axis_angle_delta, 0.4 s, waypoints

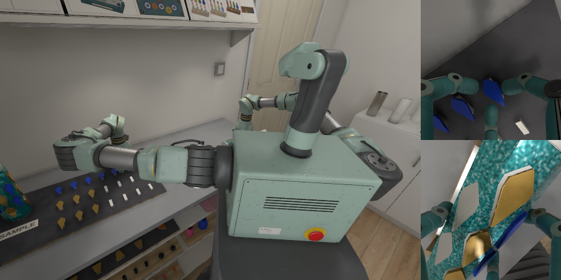R 575 19 70, -1 -1 -100, -77 -64 1, 87, tips 0 -61 146, 39 27 147, -38 26 146. L 373 607 20, 0 0 -100, 57 -82 0, 33, tips 0 24 132, 22 -13 132, -22 -12 133. Base. Camera -335 196 659, 84 0 -54, 3 -100 5

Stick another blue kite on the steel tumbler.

right position: 0.0 0.0 -0.1; rotation: 0.64 -0.77 0.00 20.4; gripper: 7.1; thumb: 0.0 1.2 0.0; index: -0.8 -0.9 -0.1; middle: 0.8 -0.9 -0.1
left position: 0.0 0.0 -0.2; gripper: 2.1; thumb: 0.0 -0.4 0.0; index: -0.6 0.4 0.0; middle: 0.7 0.4 0.0
base: 0.0 0.0 0.0
